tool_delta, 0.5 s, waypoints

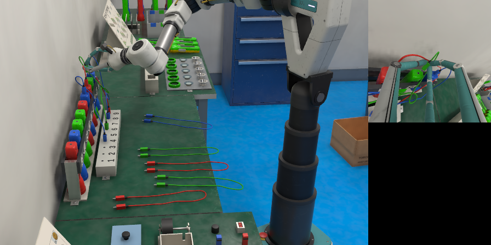R -379 636 1735, -81 35 48, 44 -19 88, 6, tips 0 -14 199, 5 3 198, -7 4 197. Base. Camera 863, 0 45 89, 100 0 0

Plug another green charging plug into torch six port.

R483496511500501502501t500522491i494485495m506485495 B500500500
